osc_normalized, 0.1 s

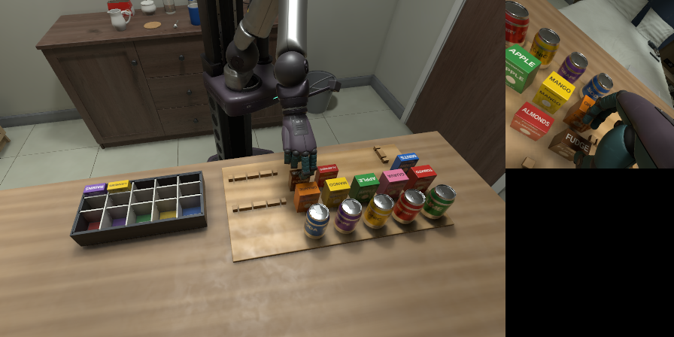R 542 -85 100, 0 1 -100, 94 -34 0, 40, tips 15 19 124, 24 74 125, 6 74 126, -10 41 66, -22 39 59. Base. Camera 905 -419 623, -59 31 -74, 49 87 -3

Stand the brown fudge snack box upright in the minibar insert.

[0.000, 0.000, 0.000, 0.000, 0.000, 0.000, 0.17, 0.000, 0.000, 0.000, 0.000, 0.000, 0.000, 0.000, 0.000, 0.000, 0.000, 0.000, 0.000, 0.000, 0.000, 0.000, 0.000, 0.000, 0.000]
